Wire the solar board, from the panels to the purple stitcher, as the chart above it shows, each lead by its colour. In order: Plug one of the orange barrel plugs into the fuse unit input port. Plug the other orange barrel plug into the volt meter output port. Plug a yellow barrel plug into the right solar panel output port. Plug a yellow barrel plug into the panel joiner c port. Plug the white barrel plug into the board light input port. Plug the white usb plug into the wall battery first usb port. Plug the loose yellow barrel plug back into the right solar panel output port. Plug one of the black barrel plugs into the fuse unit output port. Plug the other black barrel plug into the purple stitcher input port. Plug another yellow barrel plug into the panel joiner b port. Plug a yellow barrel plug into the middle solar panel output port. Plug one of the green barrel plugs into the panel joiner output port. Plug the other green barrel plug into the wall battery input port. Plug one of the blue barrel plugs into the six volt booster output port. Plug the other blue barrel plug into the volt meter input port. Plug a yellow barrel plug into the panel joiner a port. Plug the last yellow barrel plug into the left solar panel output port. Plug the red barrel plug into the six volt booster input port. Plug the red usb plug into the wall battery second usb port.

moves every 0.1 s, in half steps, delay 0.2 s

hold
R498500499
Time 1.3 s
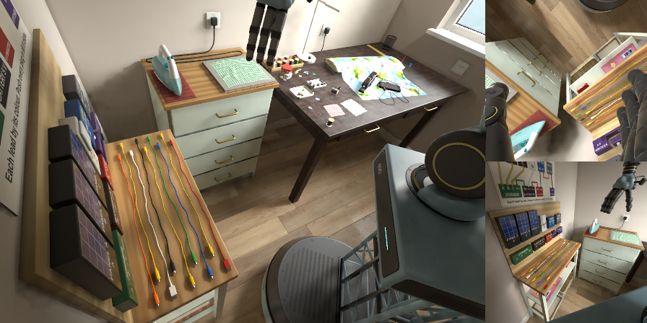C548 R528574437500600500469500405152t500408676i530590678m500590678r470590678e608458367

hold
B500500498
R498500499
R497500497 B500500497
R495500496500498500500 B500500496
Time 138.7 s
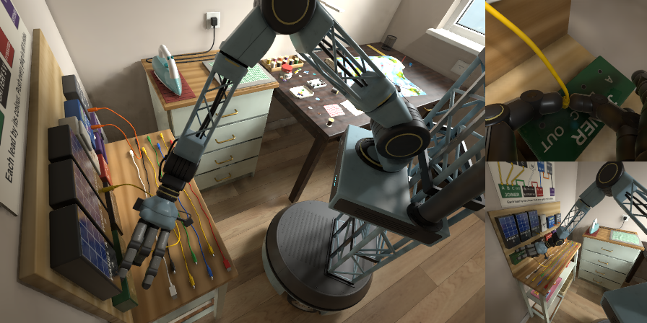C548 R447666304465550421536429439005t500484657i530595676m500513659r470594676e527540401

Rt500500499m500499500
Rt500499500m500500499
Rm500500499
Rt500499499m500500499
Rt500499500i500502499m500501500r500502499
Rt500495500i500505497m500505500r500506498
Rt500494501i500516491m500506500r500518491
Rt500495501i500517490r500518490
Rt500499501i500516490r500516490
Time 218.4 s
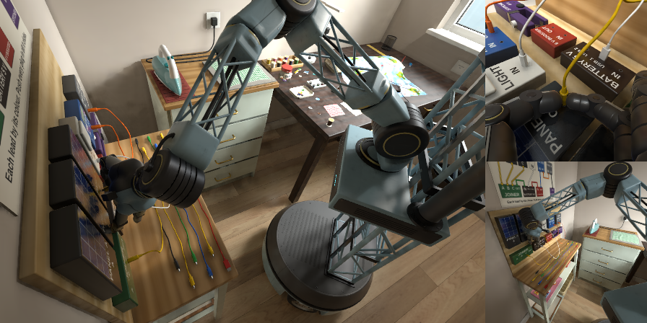C548 R433630335432565534537571440004t500483659i530599676m500510661r470595676e528540407

R499504504494488510500t500498500m500502500
R498506506493484515500t500496500i500507496m500506500r500509496
R498506509491484516500t500494499i500513491m500509499r500517491
R498504506490484515500i500515489r500518489e510504543
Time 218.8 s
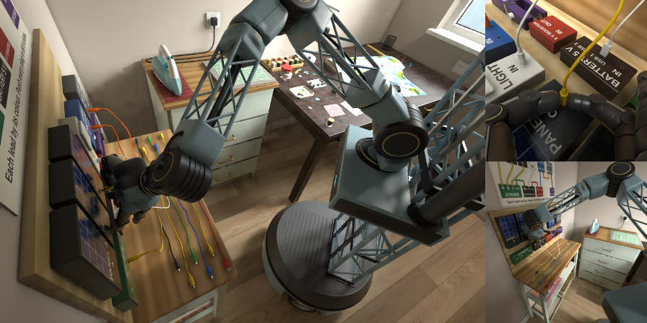C548 R432631336425561526537571440009t500480659i530603674m500513661r470597676e530539412

R499504504492488512500t500498499i500514490r500515490
R500502503495492506500t500501500i500511491m500501500r500513490
Ri500508493r500511492
R502500501r500507494
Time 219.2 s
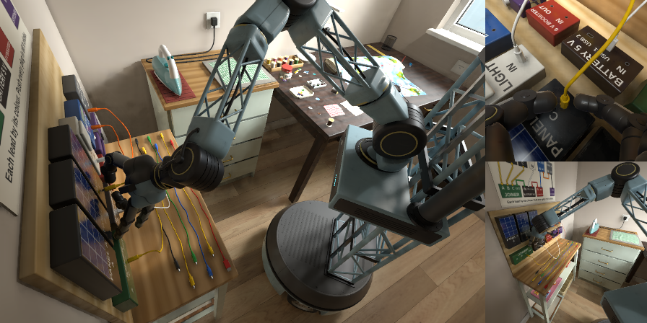C548 R431631336418556516536570439020t500477658i530619662m500520660r470617663e531540419

hold
Rr500502498
Rt500502500i500501499m500498500
Rt500505500m500495500
Rm500495500
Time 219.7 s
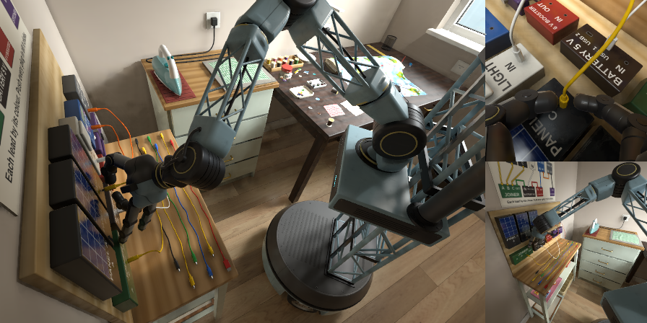C548 R432631336418556515537570439018t500478658i530624657m500520660r470624657e531540419

Rt500504500m500495500
Rt500504500m500495500
Rt500499499m500499499
Rt500504497i500497503m500491495r500496503
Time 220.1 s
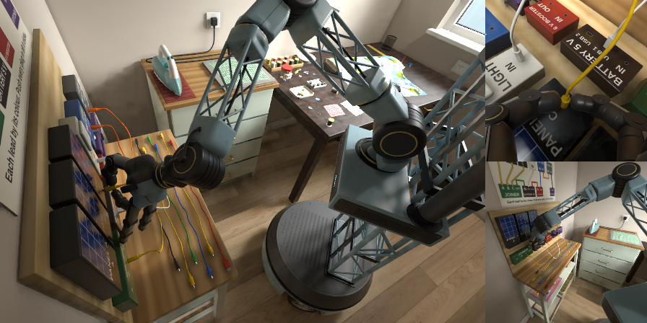C548 R432631337418556515537570439009t500482658i530625657m500514661r470624657e531540419

Rt500509494i500494505m500484490r500493506
Rt500512492i500493506m500480487r500492506
R497498500t500512493i500492506m500482488r500492506
Rt500513493i500492506m500481489r500492506
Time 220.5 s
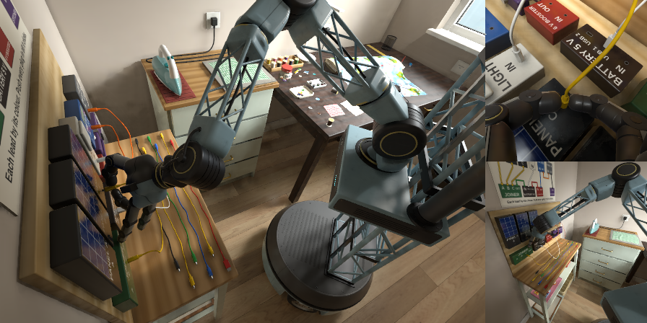C548 R431631336418556515537570439006t500483657i530620661m500512659r470619662e531540419

R494500498i500492506r500492505
R490500496i500492505r500492505
R488500495i500492505r500492505
R487502494t500512494i500492505r500492504
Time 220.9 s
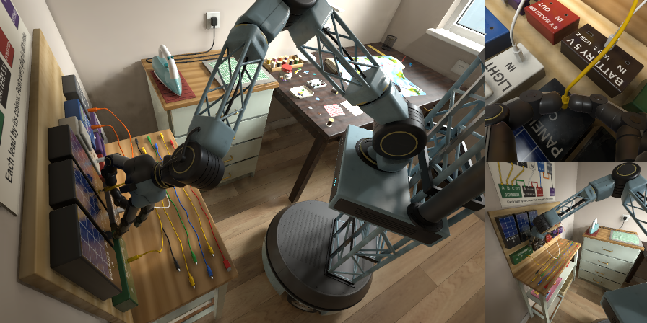C548 R431631336418556515537570439005t500483657i530612667m500512659r470610668e531540419

R486502495i500492505r500492504
R487502497i500492504r500493504
Ri500493504
R490502496i500494503m500480489r500496503
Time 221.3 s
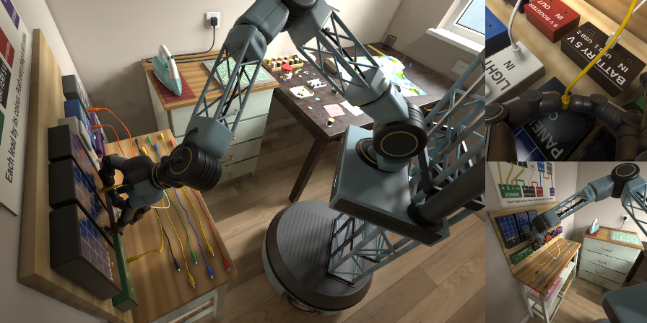C548 R430631336418556515537570439005t500484656i530602673m500512658r470601673e531540418

R496500499r500496502
R500500500
R503500500
R503498500
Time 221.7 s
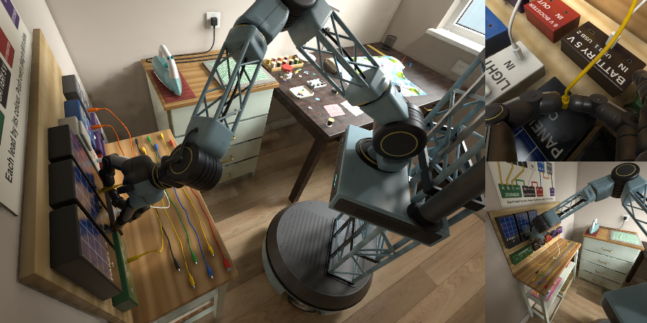C548 R430631336418555515537570439005t500484657i530595676m500512659r470595676e531540418

hold
R502500501
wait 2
Rt500508496m500487493
Rt500502499m500496499
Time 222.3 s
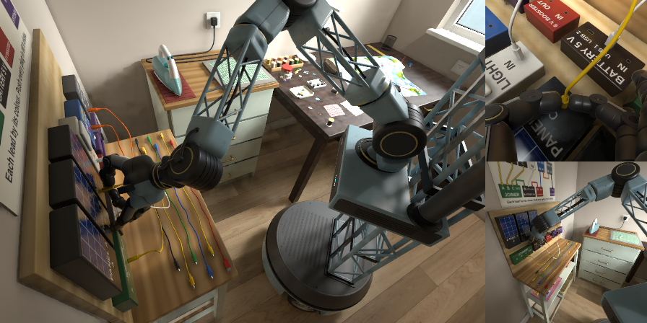C548 R430631336418556515537570439005t500483657i530595676m500512659r470595676e531540418

R500500500t500499500m500499500
Rm500500499e497506503
Rt500499499m500500499
Rm500501499
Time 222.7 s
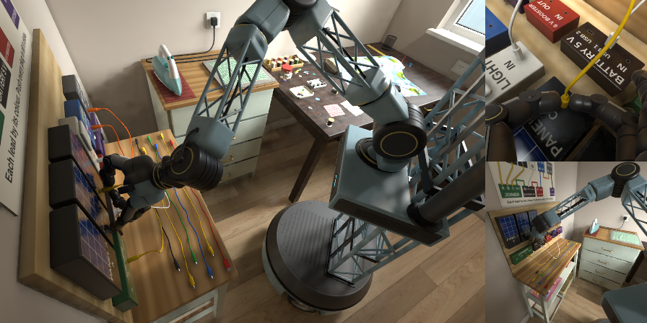C548 R430631336418556515537570439008t500482658i530595676m500513660r470595676e531540418

Rt500496500m500503500
Rt500494500i500512494m500507500r500512494
Ri500517491m500507500r500520489
Rt500498501i500517490m500504501r500520488
Rt500501501i500514490r500516489
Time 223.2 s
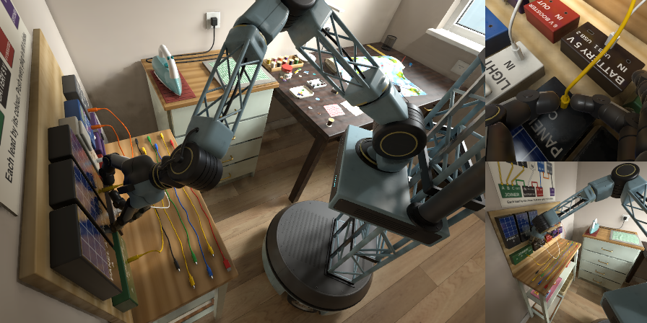C548 R430631336418556515537570439017t500478657i530601674m500518659r470600674e531540419

R500500500i500511492r500508494
R503500500i500511491r500509493
R509496505502500501500r500510492
R518492510
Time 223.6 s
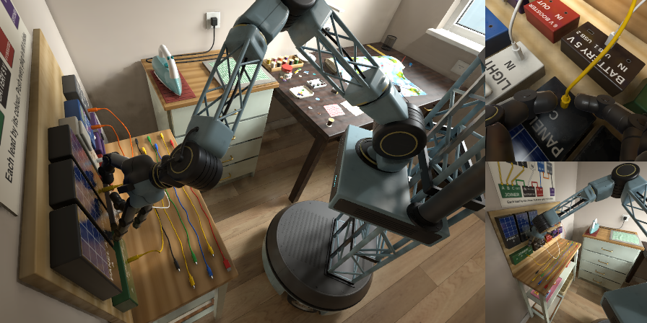C548 R430631336418556515537570439020t500477658i530619662m500521660r470617663e531540419

R530484518r500504497
R541474523e530468523
R553460528e543458530
R559452533r500499501e556448530
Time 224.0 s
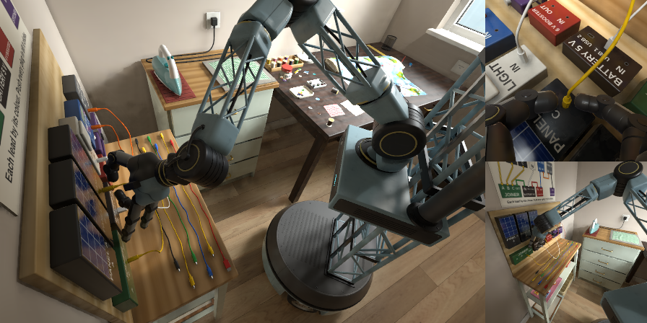C548 R434630338418555515536571439019t500478658i530624657m500521660r470626655e534537420

R563444534e567440529
R565440535e573438529
R565440535e577440527
R560446531e574446522
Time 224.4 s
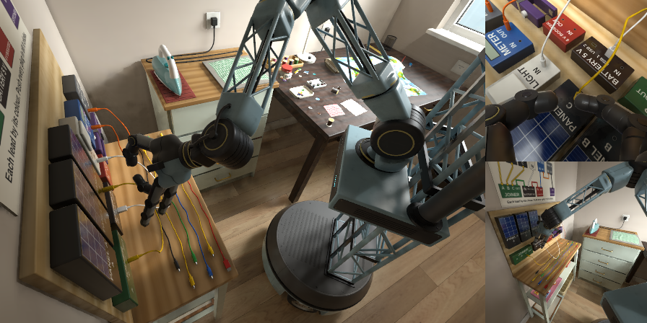C548 R448618345418555515536571439019t500478658i530624657m500520660r470625657e549523429

R544460522
R527474515
R512488508
hold
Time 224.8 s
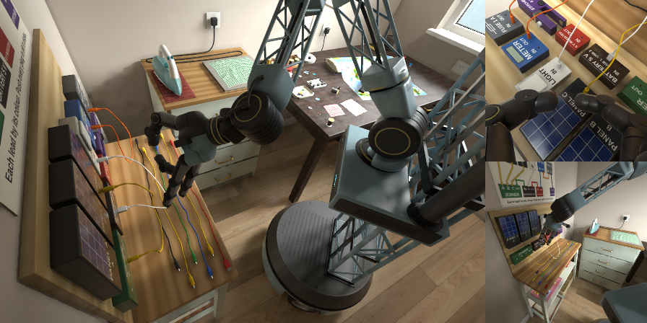C548 R459608351418555515536571439019t500478658i530624657m500520660r470625657e562514433

hold
R504508498498498499500t500499500
R511516496497492497500
R518530495494486498500
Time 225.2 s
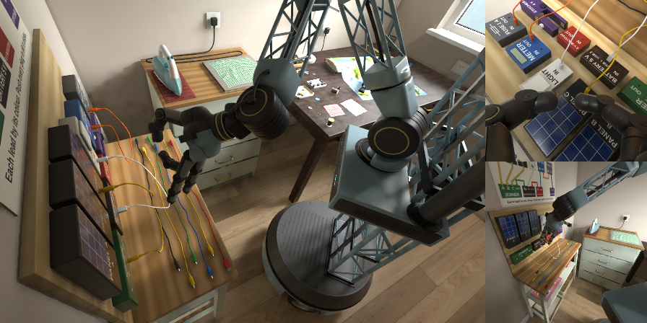C548 R460607352418555515536571439019t500478658i530624657m500520660r470625657e563514433

R523544491493482496500e496526544
R529558488490476494500e491540559
R533566486488470492500e493548568
R536568486490466494500e494552571
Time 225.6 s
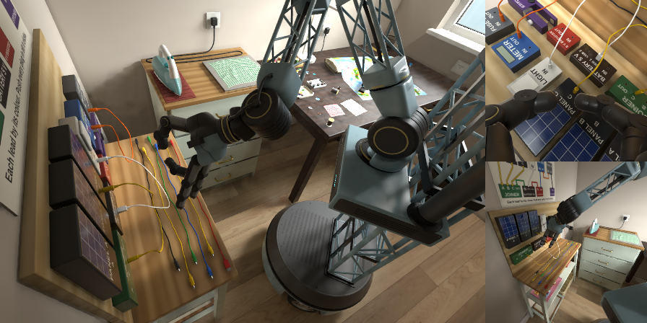C548 R464613350418557506543567440020t500477658i530624657m500520660r470625657e562517438

R534566485491464492500e495556570
R532564485494462489500e497552564
R529562488495462488500
R527558487496464489500
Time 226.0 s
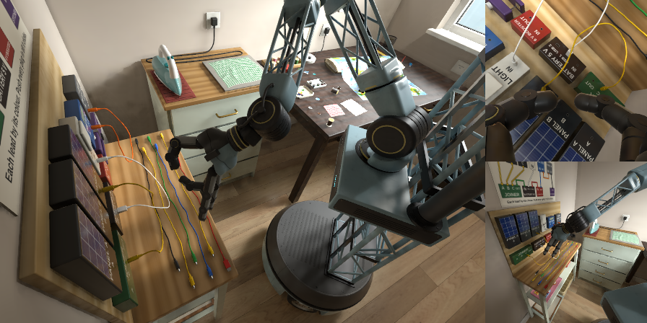C548 R471628346423561483560561448020t500477658i530624657m500520660r470625657e560527452

R526556485498464487500
R523554486499466483500
R523554488500466482500
R523552488500466479500
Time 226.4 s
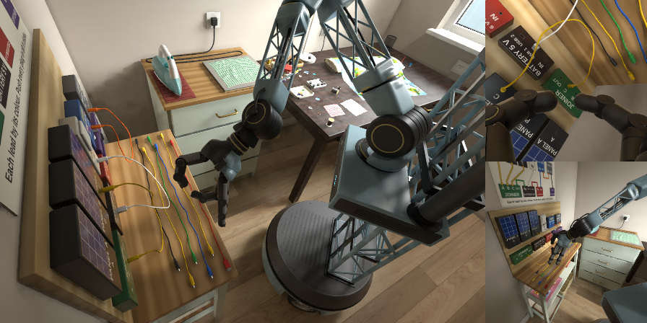C548 R477641343436567463577554465020t500477658i530624657m500520660r470625657e560535460

R520548489500468479500e497432415
R515536489499476483500e497426394
R508524494499484489500
R507518495501486490500
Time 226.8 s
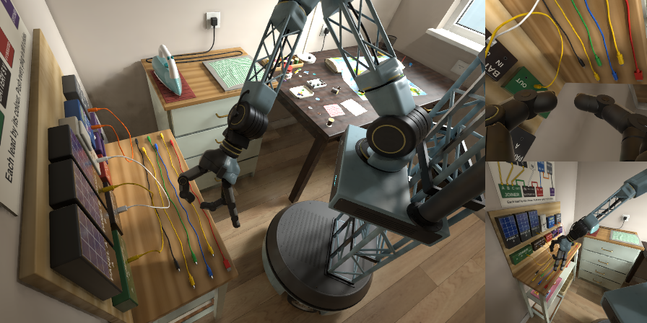C548 R483654339459575448590540487020t500477658i530624657m500520660r470625657e559524446

R507518495502486489500
R507518492501486487500
R511524494500484484500
R512530495500482484500
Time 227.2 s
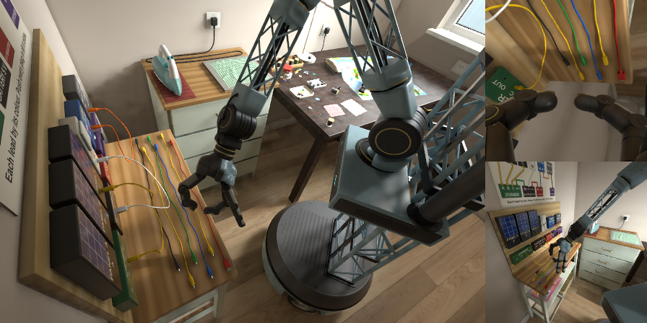C548 R485658338469577445594534495020t500477658i530624657m500520660r470625657e559515428

R514534491500480482500e464512444
R515538489500478476500e454526449
R515542489498476472500
R516544488497476470500
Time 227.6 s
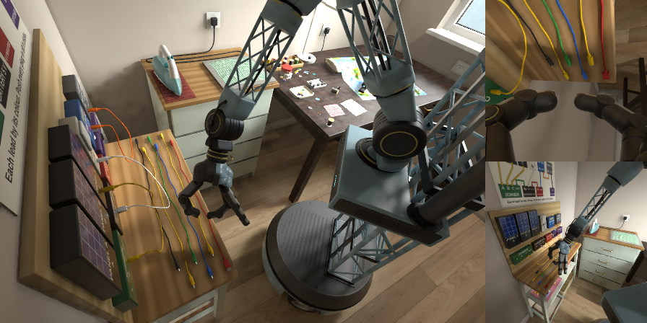C548 R488664336489580441597521510020t500477658i530624657m500520660r470625657e551515410

R515544489495476472500
R512542486495478472500
R499538483495482475500
R484534478494486479500
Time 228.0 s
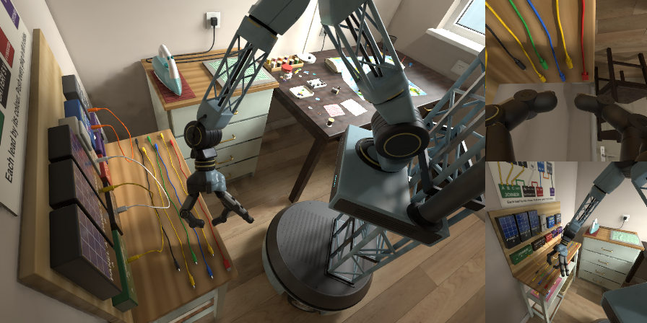C548 R492673334513578439597503525020t500477658i530624657m500520660r470625657e541523405

R467528471496490486500
R447522467497494492500e459552453
R432516459498498496500e464548444
R425514456
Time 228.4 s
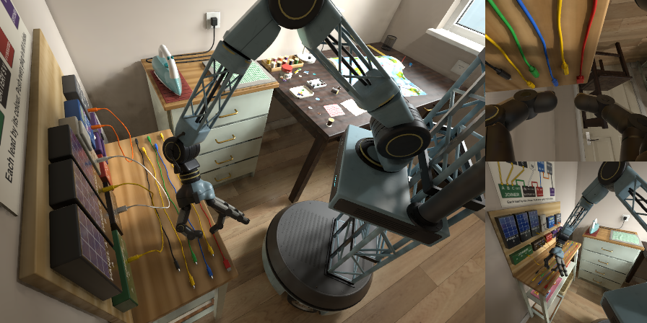C548 R488681328533572439592489536020t500477658i530624657m500520660r470625657e527539396

R428510461
R438506467
R454506476
R471504485e490518478
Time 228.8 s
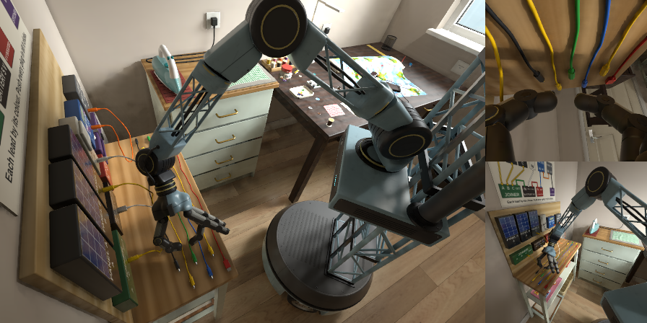C548 R474683321535571439592487537020t500477658i530624657m500520660r470625657e522547389

R485502493
hold
hold
R500498500
